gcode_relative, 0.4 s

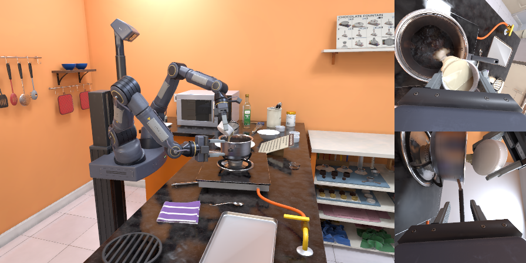R 556 -222 1049, 86 51 -7, -1 15 99, 48. L 556 -104 1102, 21 -44 -87, 12 -87 48, 73. Base. Camera 747 -1455 1430, -23 94 -24, 97 24 -1

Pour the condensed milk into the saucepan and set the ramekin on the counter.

T2 G91 G1 X4.9 Y3.3 Z4.0 A-10.6 B11.8 C-1.0 S67.4
